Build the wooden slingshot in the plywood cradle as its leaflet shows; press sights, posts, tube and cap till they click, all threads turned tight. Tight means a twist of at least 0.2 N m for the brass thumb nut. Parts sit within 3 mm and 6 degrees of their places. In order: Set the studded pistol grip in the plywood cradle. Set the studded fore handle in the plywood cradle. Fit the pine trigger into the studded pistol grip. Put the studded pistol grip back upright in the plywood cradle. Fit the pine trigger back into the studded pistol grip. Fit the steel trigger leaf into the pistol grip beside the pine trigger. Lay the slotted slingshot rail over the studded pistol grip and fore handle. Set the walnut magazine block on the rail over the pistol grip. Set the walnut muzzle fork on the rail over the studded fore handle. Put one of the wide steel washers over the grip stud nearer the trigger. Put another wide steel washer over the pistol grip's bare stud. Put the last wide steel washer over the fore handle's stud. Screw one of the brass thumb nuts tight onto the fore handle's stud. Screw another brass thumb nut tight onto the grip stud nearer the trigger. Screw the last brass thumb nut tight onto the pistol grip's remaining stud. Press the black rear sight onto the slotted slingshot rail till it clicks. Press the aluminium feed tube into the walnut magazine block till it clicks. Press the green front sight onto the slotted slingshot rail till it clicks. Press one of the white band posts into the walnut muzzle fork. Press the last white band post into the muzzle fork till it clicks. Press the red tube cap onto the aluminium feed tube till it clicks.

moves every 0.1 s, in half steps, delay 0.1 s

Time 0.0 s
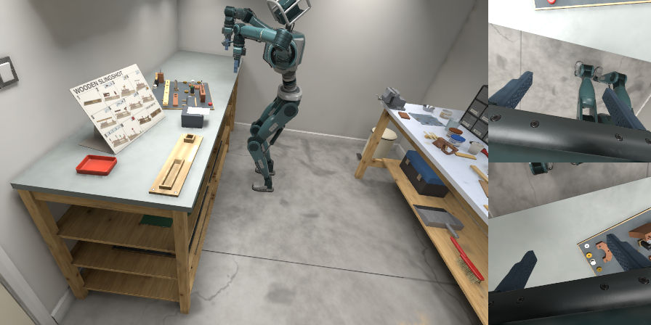C535 R484607734500600501489501401110e513562802 L502617653499600500510500599110e554561598

hold
R500494500 L500494500
R500482500e500482500 L500482500e500482500
R500470500e500468500 L500470500e500468500
R500468500e500466500 L500468500e500464500
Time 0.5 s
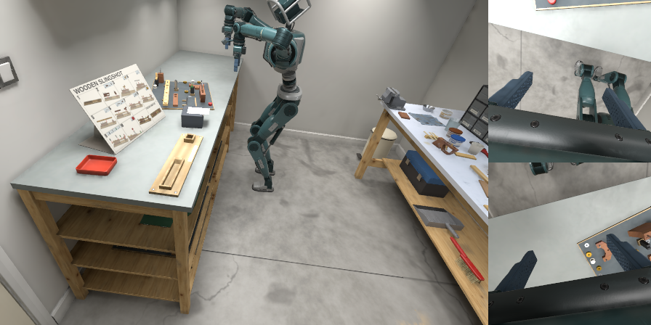C535 R484604734500600501489501401110e514558802 L502614653499600500510500599110e554558598

R500480500e500478500 L500480500e500478500
hold
hold
hold
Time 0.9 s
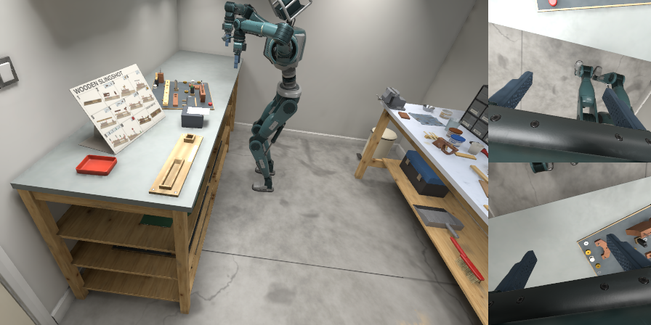C535 R484601734500600501489501401110e514556802 L502611653500600500510500599110e554555598

hold
hold
L494498494500496500500
L481494476501488502500
L464490452501476502500e510506494
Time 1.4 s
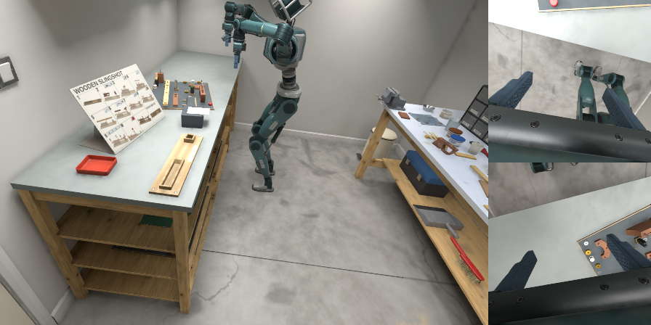C535 R484601734500600501489501401110e514555802 L500611651499600501506499600110e555556598

L449488423501462502500e515506493
L446488397499454503500e516508492
L450492378499448503500e520514490
L461496365500444500500e518514491
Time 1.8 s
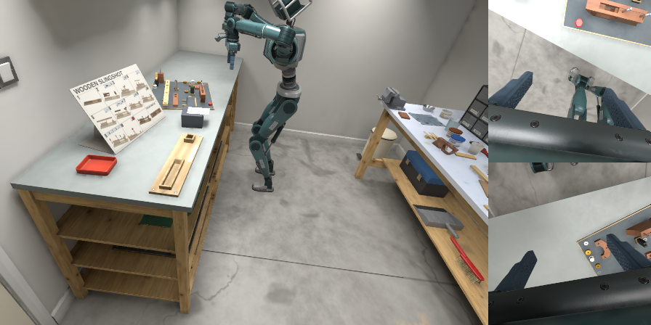C535 R484601734500600501489501401110e514555802 L490608631497600501475498597110e558558596

L475500361499444498500e516514492
L488504372498450497500
L500506395498460497500
L506506424498472497500
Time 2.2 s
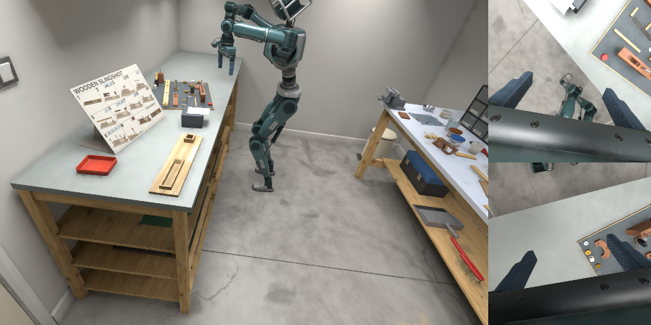C535 R484601734500600501489501401110e514555802 L487609605499600501443498582110e561561594

L505504457496484498500
L501502483497494499500
hold
hold
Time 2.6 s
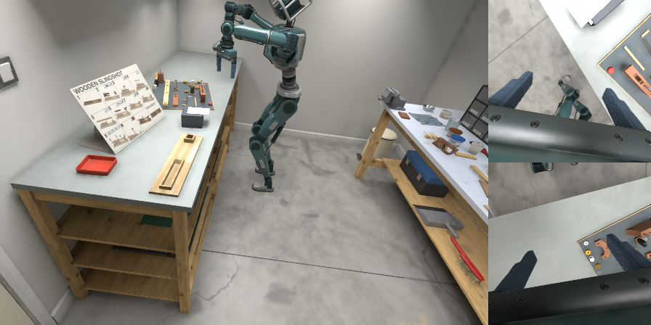C535 R484601734500600501489501401110e514555802 L487609599500600500437500578110e562562594

hold
R499500503500502500500
R497504511500508500500
R493508527498520501500
R490512546498532501500e508516540
R486516562497544499500e511526554
